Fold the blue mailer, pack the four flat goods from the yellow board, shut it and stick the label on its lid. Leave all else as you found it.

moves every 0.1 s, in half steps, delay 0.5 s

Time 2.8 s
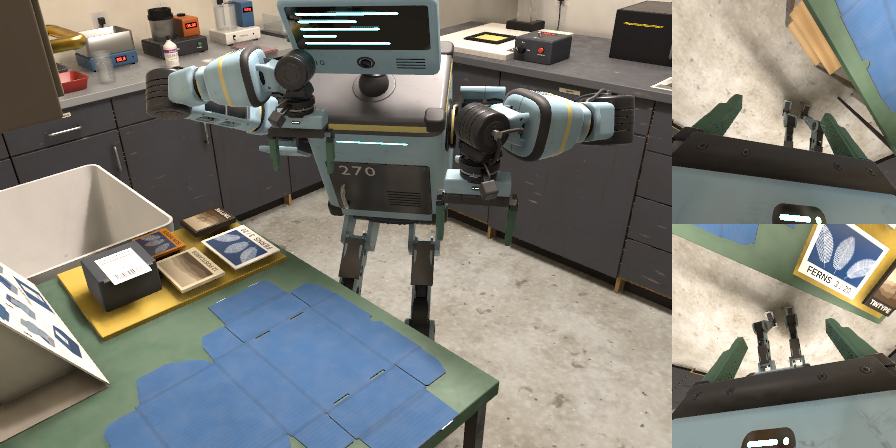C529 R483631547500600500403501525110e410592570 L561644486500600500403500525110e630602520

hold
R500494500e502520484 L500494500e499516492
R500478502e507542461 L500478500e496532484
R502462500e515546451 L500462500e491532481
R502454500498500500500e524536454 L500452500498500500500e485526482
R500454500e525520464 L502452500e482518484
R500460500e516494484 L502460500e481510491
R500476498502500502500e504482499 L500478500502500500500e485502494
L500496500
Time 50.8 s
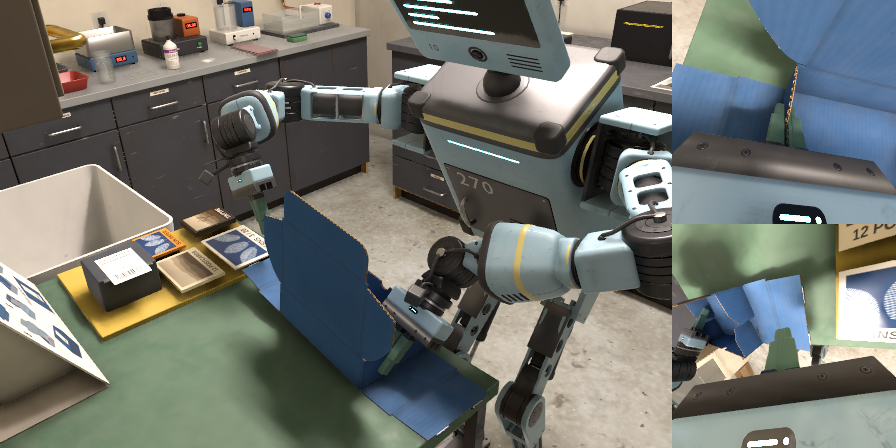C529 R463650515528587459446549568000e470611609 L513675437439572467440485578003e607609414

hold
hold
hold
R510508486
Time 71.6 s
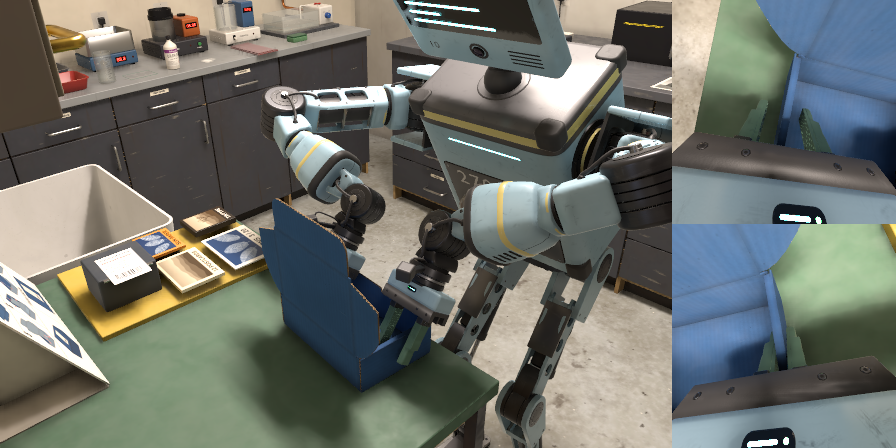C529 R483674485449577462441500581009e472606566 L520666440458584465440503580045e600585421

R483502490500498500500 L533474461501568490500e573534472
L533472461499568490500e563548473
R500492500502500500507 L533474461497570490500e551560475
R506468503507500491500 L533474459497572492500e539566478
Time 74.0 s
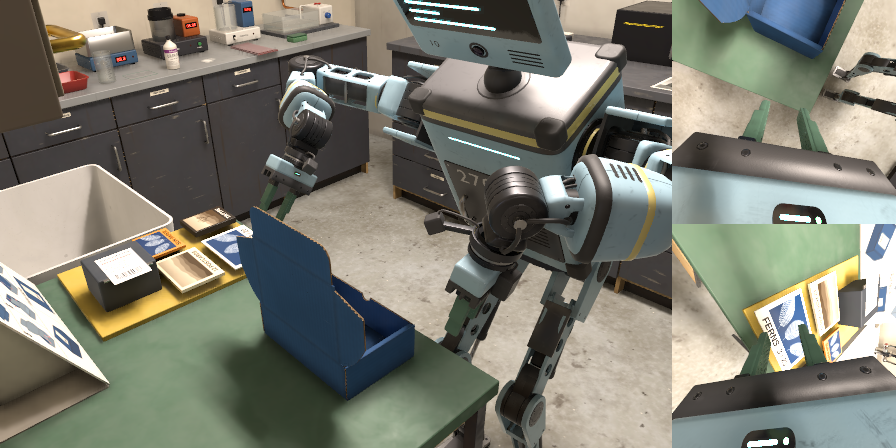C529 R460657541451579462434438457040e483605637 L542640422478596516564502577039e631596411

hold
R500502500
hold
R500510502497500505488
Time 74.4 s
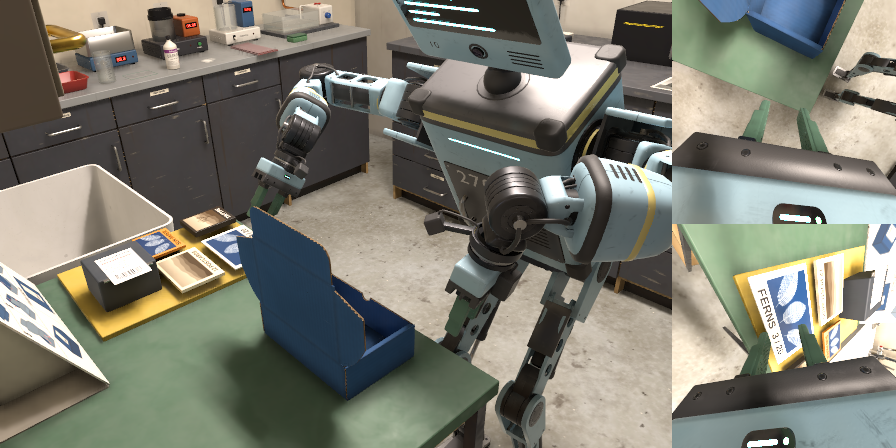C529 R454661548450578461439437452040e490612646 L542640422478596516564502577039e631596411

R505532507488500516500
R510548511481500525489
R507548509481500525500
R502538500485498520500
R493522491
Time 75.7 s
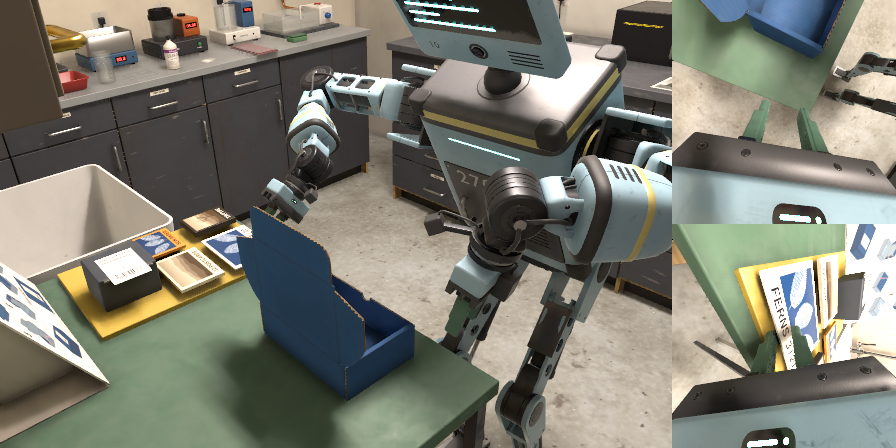C529 R452672547437560451452420463022e492616648 L542640422478596516564502577039e631596411

hold
hold
R502482502505500493500
R502460502509500489500
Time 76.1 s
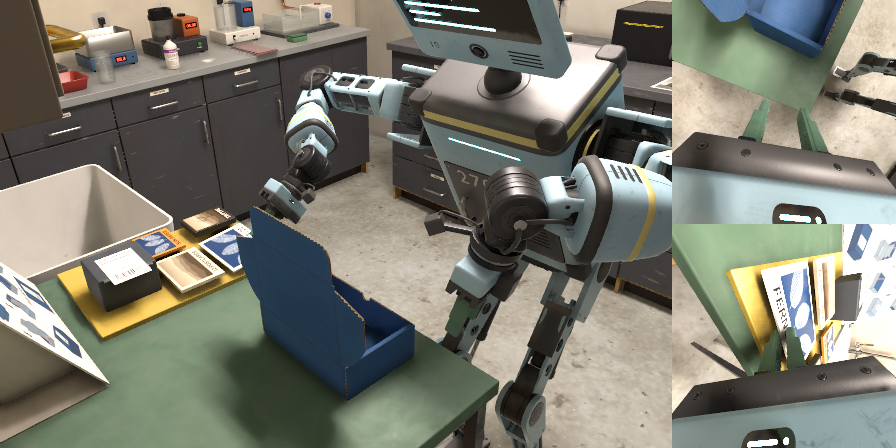C529 R451672546437559450453420463009e491616647 L542640422478596516564502577039e631596411

R495446497511500488500
R488440489509500489500
R484428484
R489422475503500495500
R511430448
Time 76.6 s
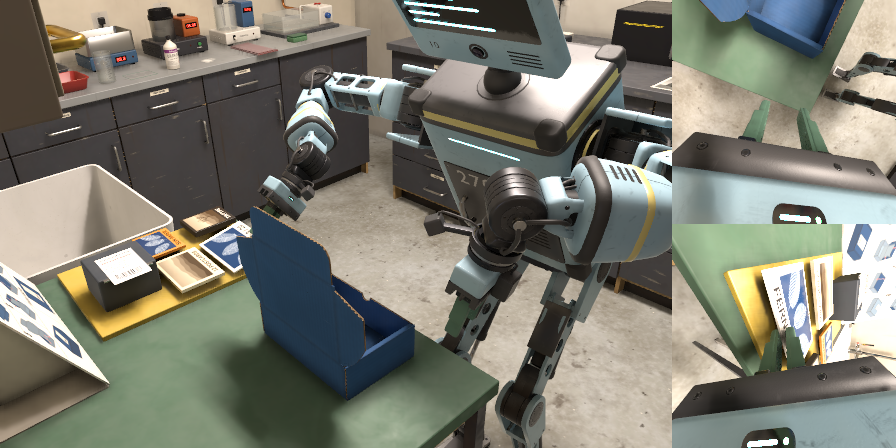C529 R451669546438562451451421462007e492616648 L542640422478596516564502577039e631597411

R537444420502498500500
R555458404500496500500
R560464397
R564472394498498500500e455438377
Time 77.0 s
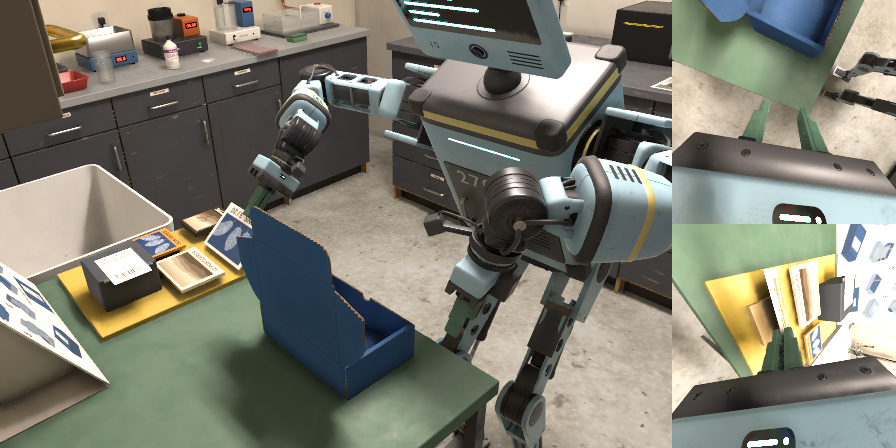C529 R448654544442567454447426458003e490613646 L542640422478596516564502577039e631597411

R568476392500496500500e465438367
R572486393e478448358
R574494395e490460354
R575498397e502470356
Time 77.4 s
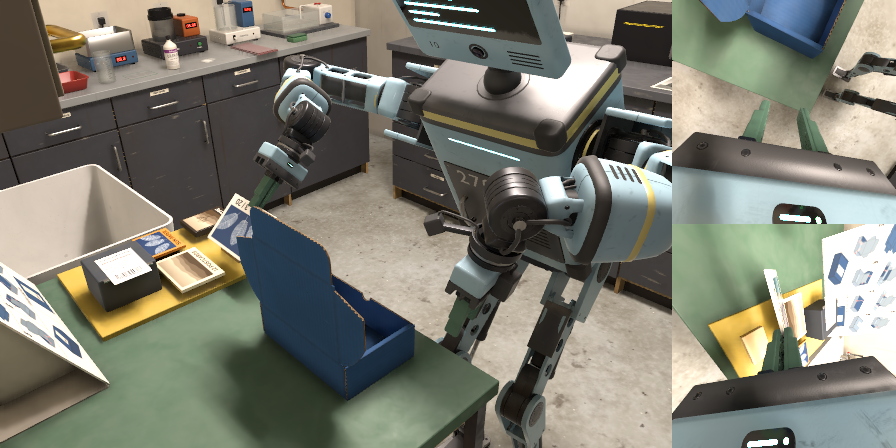C529 R457643527443569454447427457003e480603632 L542640421478596516564502577039e631596411

R575498397498500500500e515476359
R573500397e525484363
R572502395e534494368
R570506393e545498373
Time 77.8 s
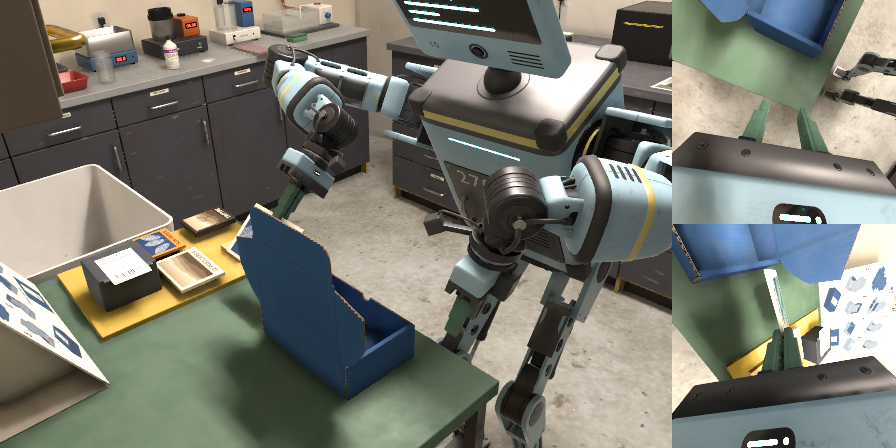C529 R473639504444569454447427456003e472590603 L542640422478596516564502577039e631596411

R565506402
R542502440
hold
R498498500
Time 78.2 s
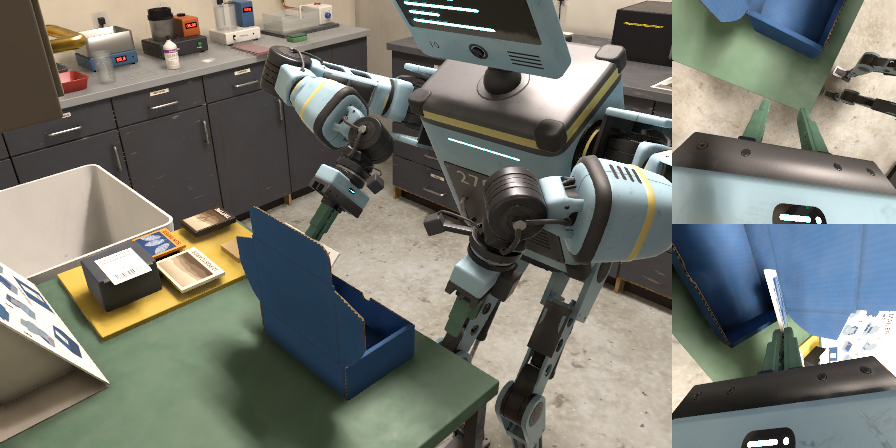C529 R489639481444568453447427456003e475584572 L542640422478596516564502577039e631597411

hold
R500504498
R505530491500500502500
R508558485
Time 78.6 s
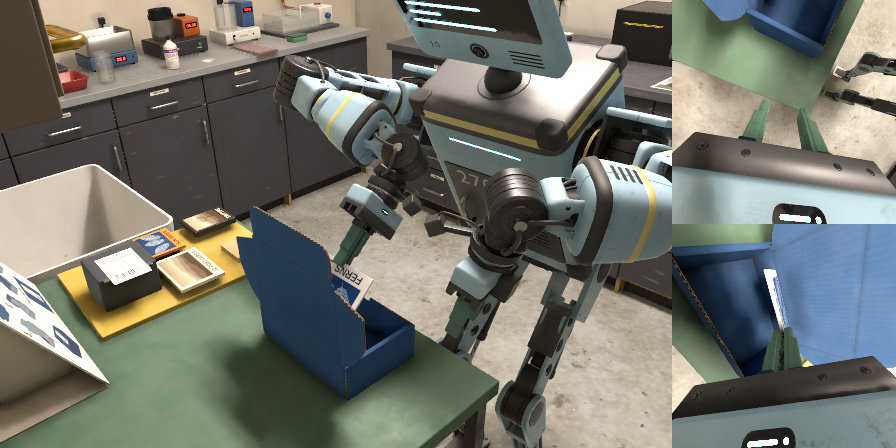C529 R500640464444569454447427456003e484585549 L542640421478596516564502577039e631596411

R502570486
R497564490e500532484
R493552495498500502500e502526486
R495540497497500505500e502522488
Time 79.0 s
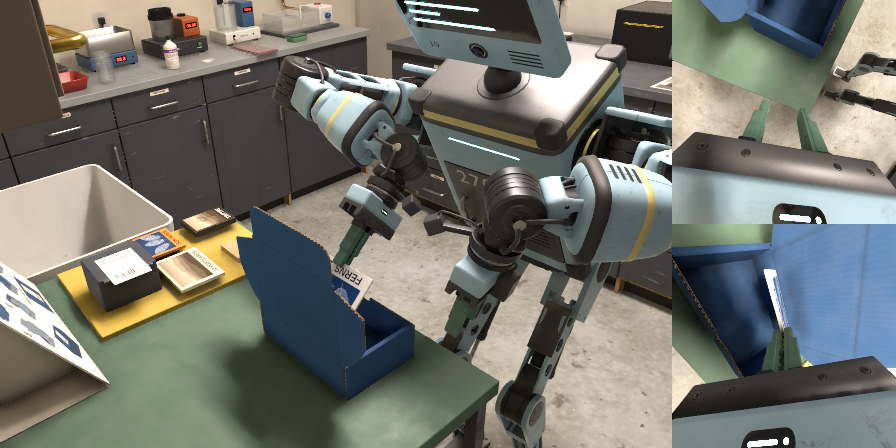C529 R500641464444568453447427456003e484585549 L542640422478596516564502577039e631596411

R495530497497500505500
R495524497496500503520
R497514496503500494500
R500512500514500484539
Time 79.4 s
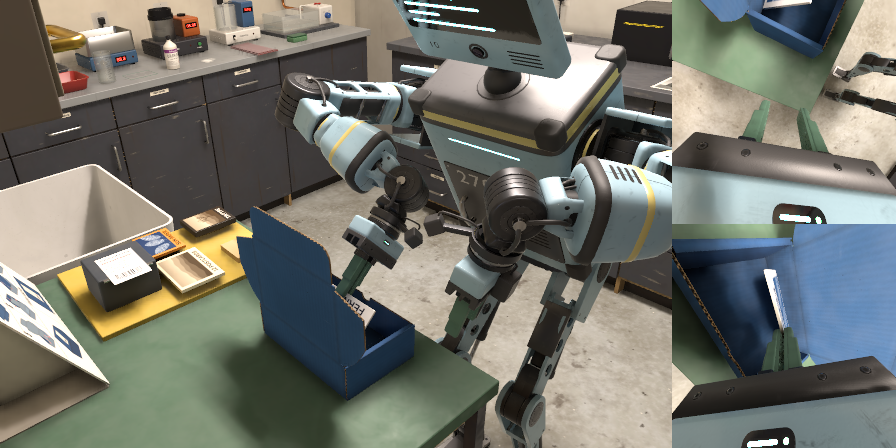C529 R500655461444568453448427456003e485593544 L542640421478596516564502577039e631596411

R498516500521500475500
R498524500526500468521
R500532502530500466500
R502540502529500464500
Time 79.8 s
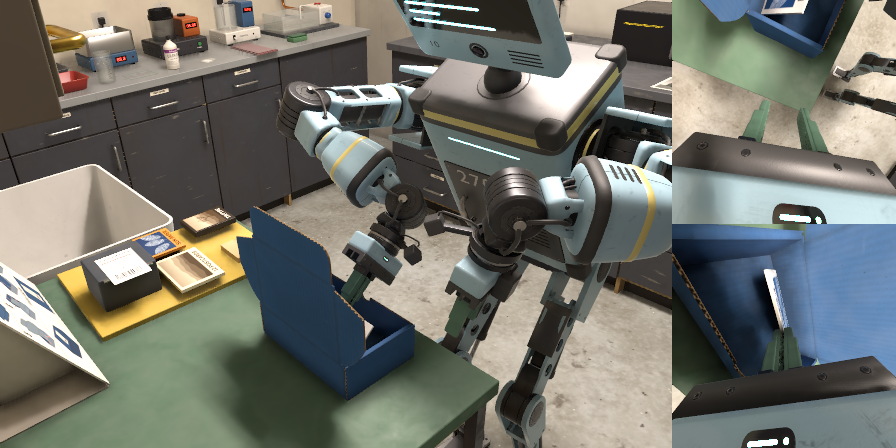C529 R499661460442566452449425458010e485597542 L542640422478596516564502577039e631596411

R502544502526500466500
R505544503522500471500e504528487
R507528505514500484500
R509510507505500495503
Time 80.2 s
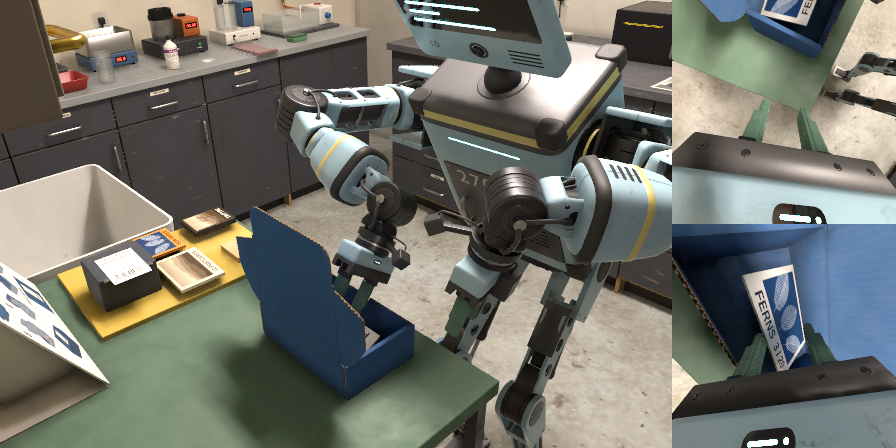C529 R499666460457583465436444447053e483599543 L542640422478596516564502577039e631596411

R507502507
R503500504
hold
hold
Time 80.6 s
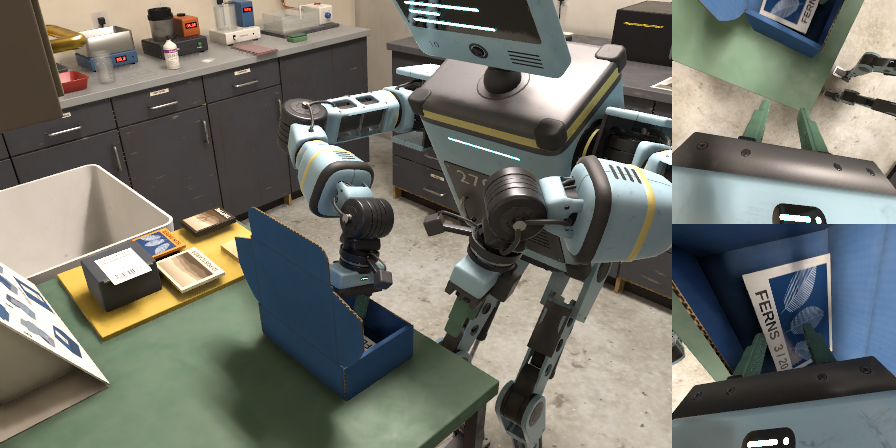C529 R500675461478596482426472439053e484605541 L542640422478596516564502577039e631596411

hold
R500500500
hold
hold
R500466502
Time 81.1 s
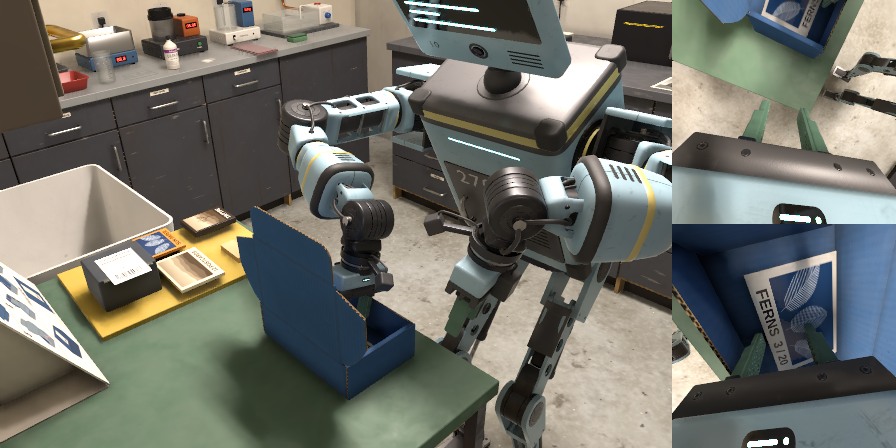C529 R501675462479596483426473439056e484606541 L542640422478596516564502577039e631596411

R501432506
R494416515
R483422527498500502495e486454532
R456442548495500505500e472462562
R429468570493502507496e461478584
R413486585493502509500e456492605
R409484587491500511496e463494610 L498496500500500500500
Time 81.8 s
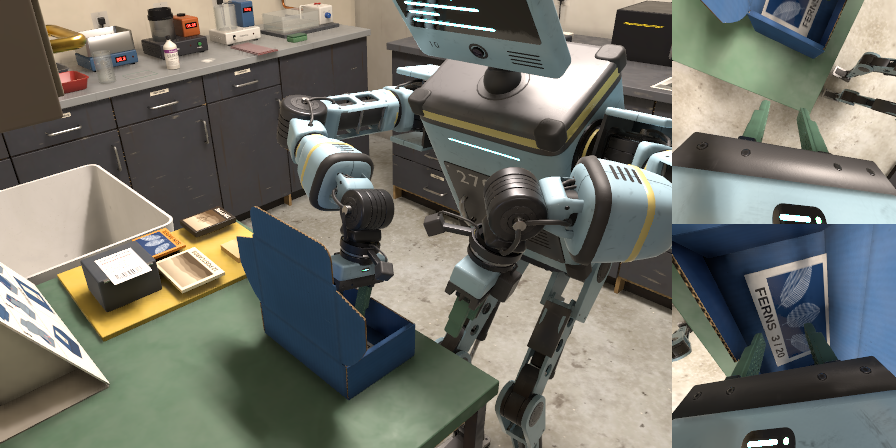C529 R501668462479596482426472439056e483602542 L542640421478596516564502577039e631596411

R411494589493500511500e470502615
R409494587491502511500e478506618
R407494584492502513500
R402496582490500514500
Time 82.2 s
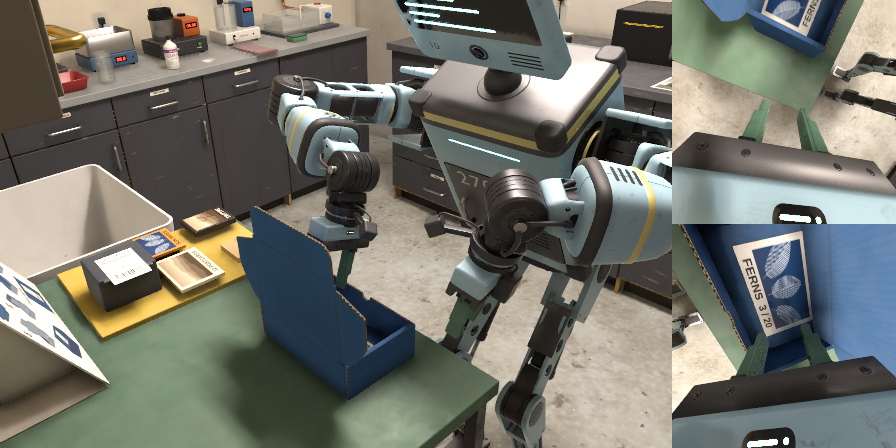C529 R492656473475595480427468440047e477595555 L542640421478596516564502577039e631597411

R397506575490500514500
R391512572488502516497e507528594
R392514567488502516500e512526583 L500500500
R396516567488502516500e515526577
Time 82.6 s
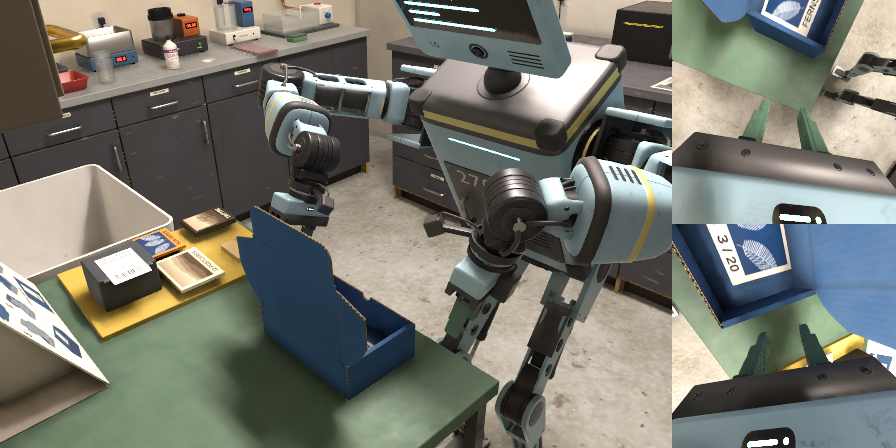C529 R472653492467591473430458443043e470595581 L542640421478596516564502577039e631597411

R412526567491502511500
R434536562
R461528540498500502500
R484512516
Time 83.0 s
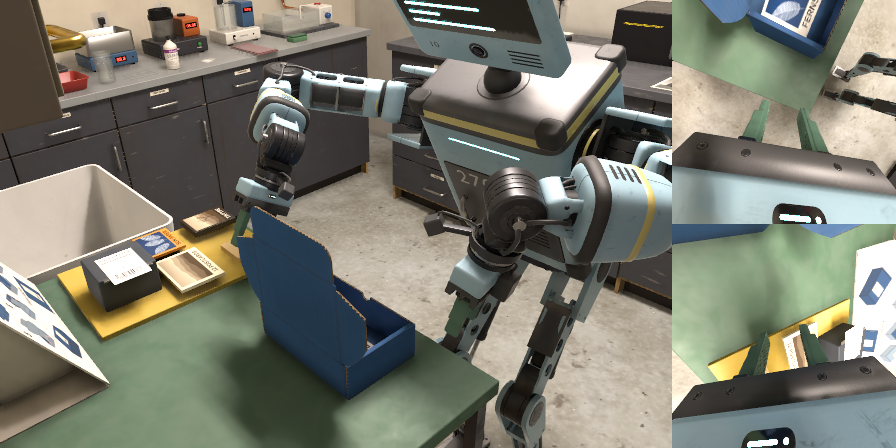C529 R450654508458584466434446448043e470600604 L542640422478596516564502577039e631596411

R497502505
hold
hold
R501524506492500513494
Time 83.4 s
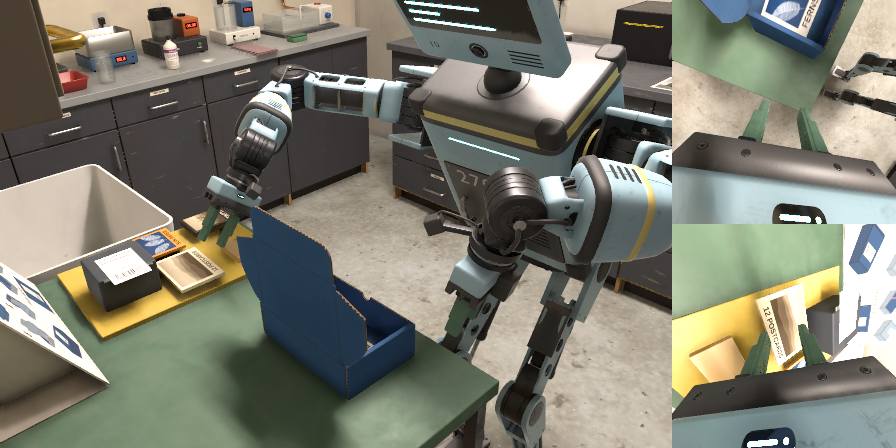C529 R430659522451578462438438452040e473606618 L542640422478596516564502577039e631596411

R504546512481500525488
R506550511479500525500
R503540504483500521500
R495526493490500514500
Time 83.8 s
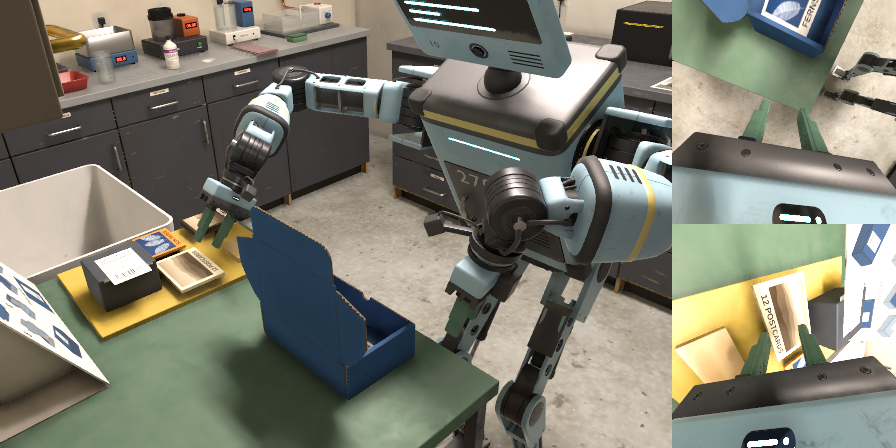C529 R428661525451578461439437452040e474607620 L542640422478596516564502577039e631596411

R486512488
R480504485
R480502485500500500473
R484500490
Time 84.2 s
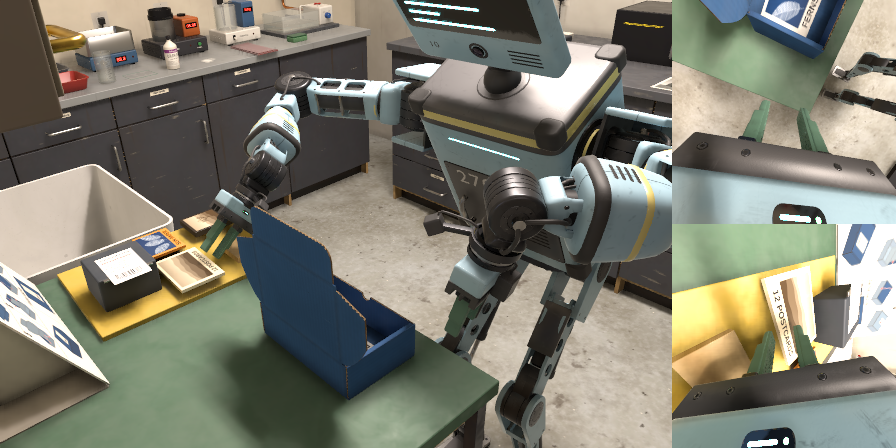C529 R429669526439564453449423461028e476613625 L542640422478596516564502577039e631596411

hold
hold
R502504502
hold
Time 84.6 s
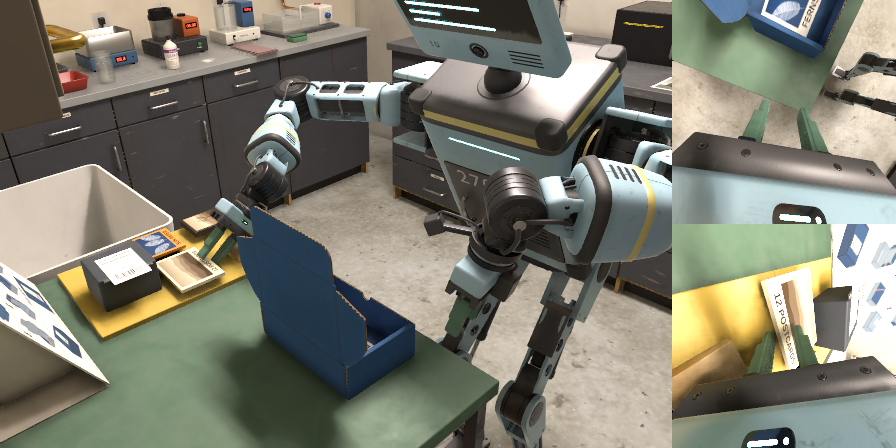C529 R426672524437560451453420463026e475615623 L542640422478596516564502577039e631596411

hold
R503484504507500493500e500482500
R503464504510500486500e500470500
R498450498510500486500e497464494
R491444491509500491500
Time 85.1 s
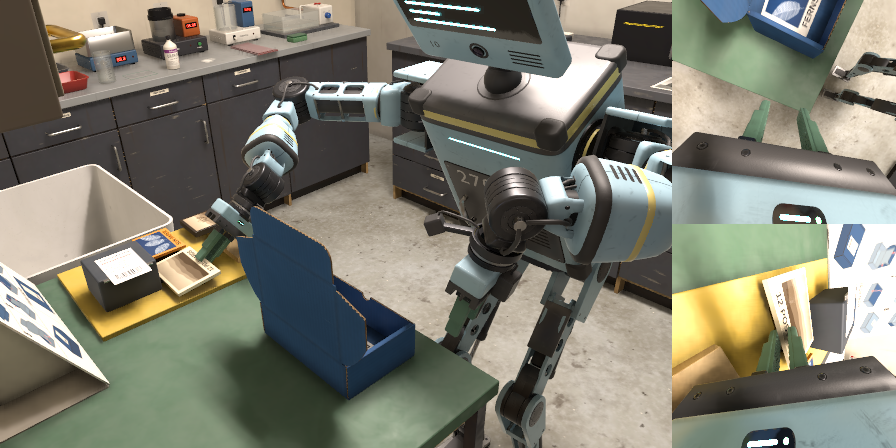C529 R424671523436559451453419464013e475615622 L542640422478596516564502577039e631596411

R496432484505500493500
R512428484
R552442481
R588460478500498500500
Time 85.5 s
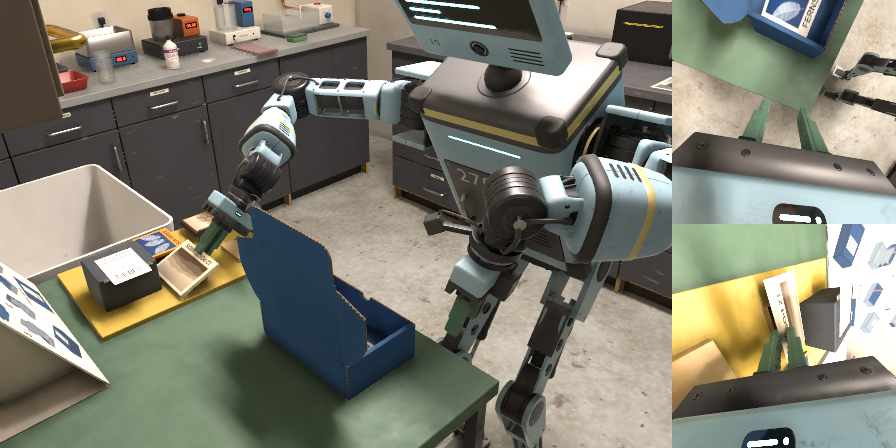C529 R424666523440565453449424461010e475612622 L542640422478596516564502577039e631596411

R606470477e499480492 Le498500500
R612470476500498500500
R614472474500498500500
R613474470500498500500
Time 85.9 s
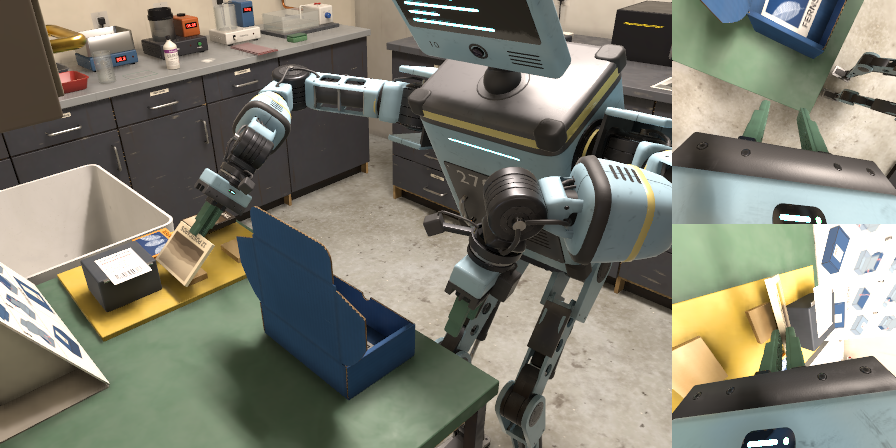C529 R426652520442568455446427458007e474606620 L542640422478596516564502577039e631596411

R600480452500498500500e484470430
R587488431e482468401
R577494415e487472379
R572498405e496474369
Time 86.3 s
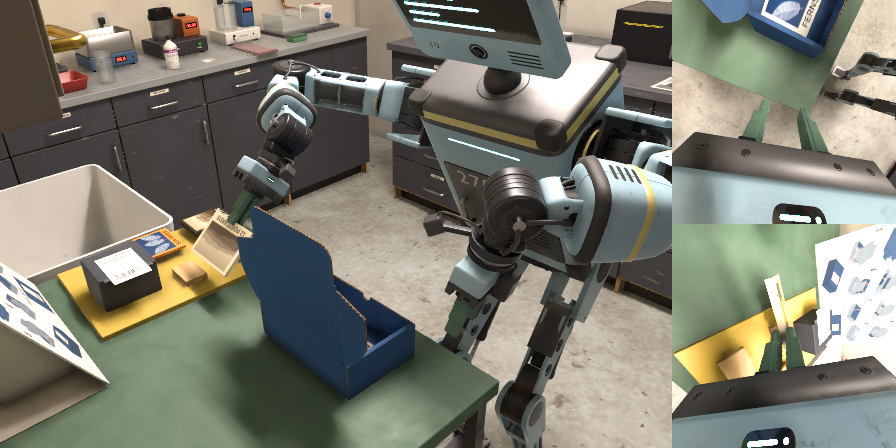C529 R449645515443568455447427457007e474602618 L542640422478596516564502577039e631596411

R569500402e508480366
R569498402498498500500e517484374
R569500402e527494375
R567502402e538496378
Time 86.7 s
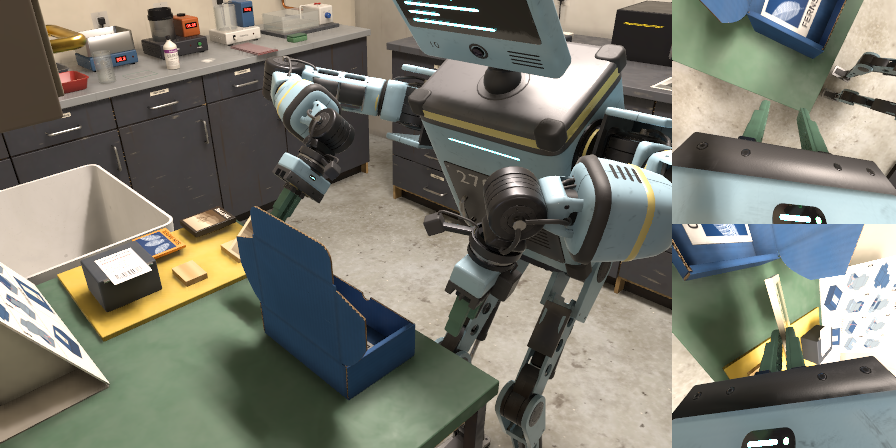C529 R470641504443569454447427456007e471597603 L542640422478596516564502577039e631596411

R565504402e543500387
R560506409e547506399
R537502444e530504441
R511498480
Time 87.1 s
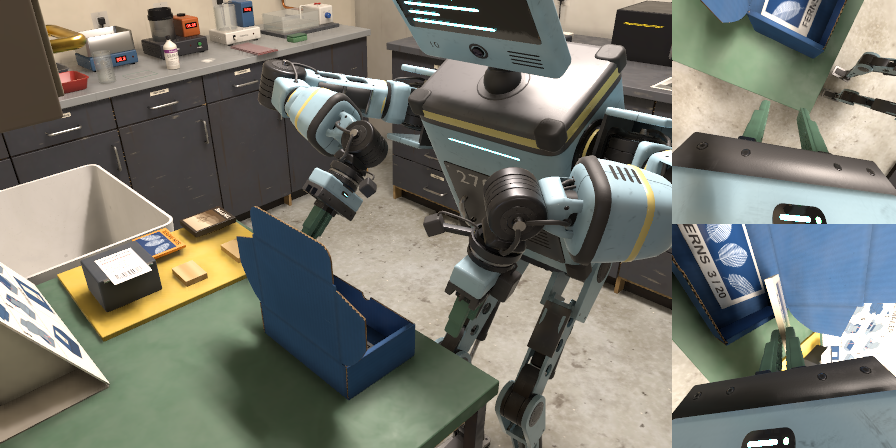C529 R485641483444569454447427456007e472592574 L542640422478596516564502577039e631596411

R498498500498500500500
hold
hold
R498532498
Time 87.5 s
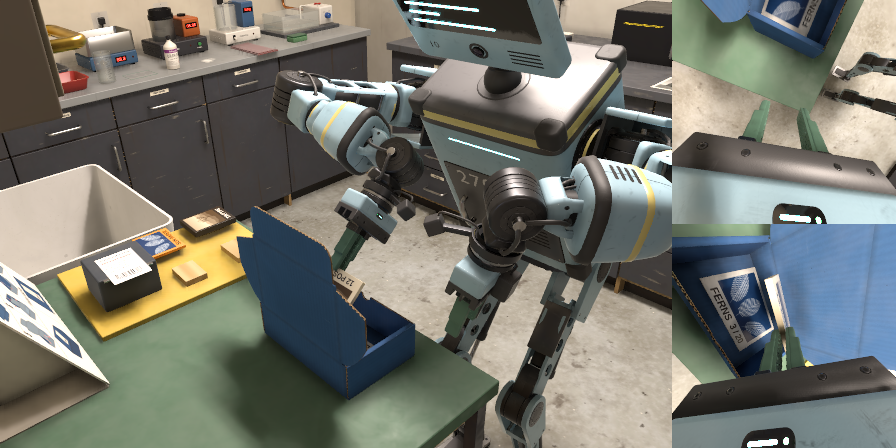C529 R499642463444569454447427456007e481592550 L542640421478596516564502577039e631596411

R496560499500498502500
R494570497
R493560495
R493548495498500502500e501522492
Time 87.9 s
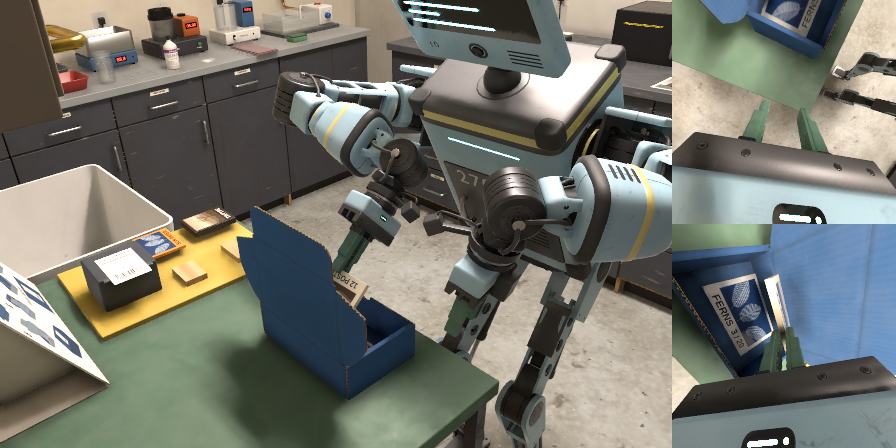C529 R499642462444568453447427457007e482592547 L542640422478596516564502577039e631596411

R495536495496500503500
R497526496497500505500
R495522497497500505516
R495512497501500496500
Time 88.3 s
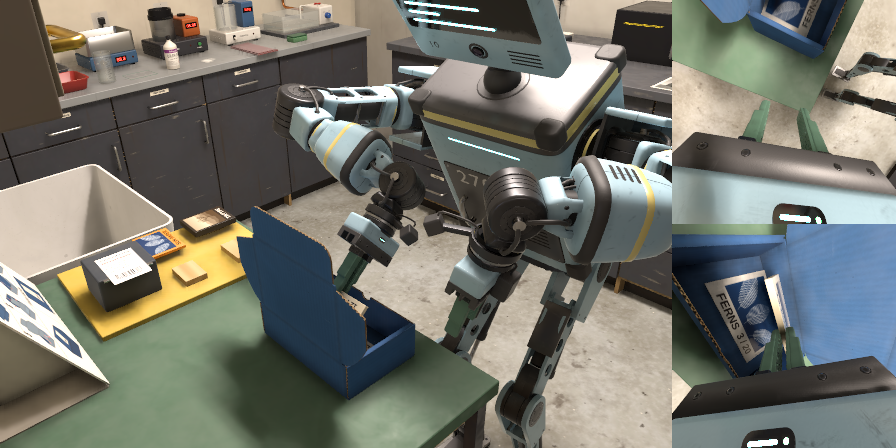C529 R498654461444568453448427456007e482598546 L542640422478596516564502577039e631596411

R496508499510500486530
R496510499519500477500
R498520498526500470514
R500528500528500466500
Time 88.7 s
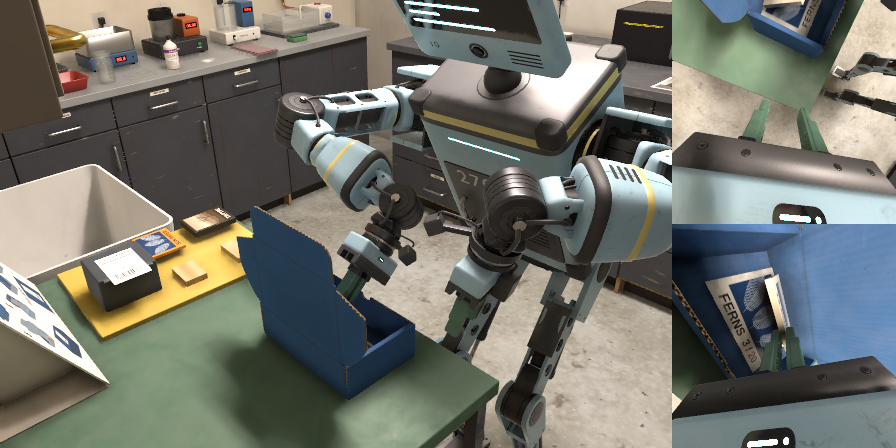C529 R497661460442566452450424458007e482603544 L542640422478596516564502577039e631596411

R500534500528500466504
R500540500530500466500
R502540502528500466500
R507526505517500479500e507512489
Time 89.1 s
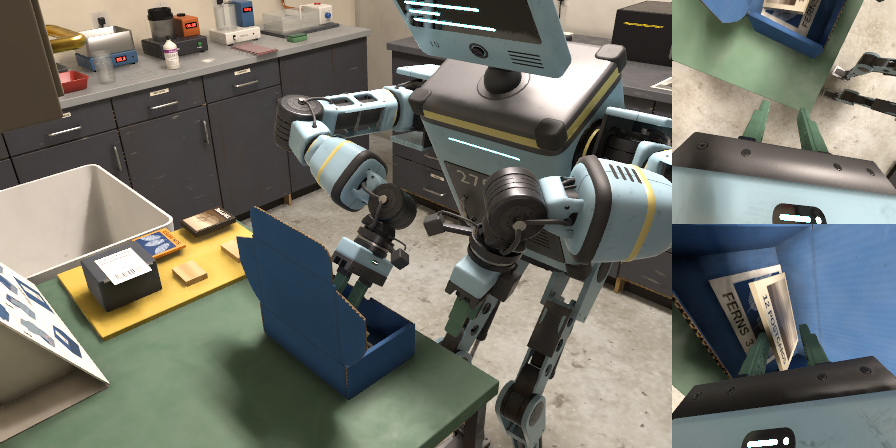C529 R496664460451577459441436451050e481604545 L542640422478596516564502577039e631596411

R509508507
R507500507500500500500
hold
hold
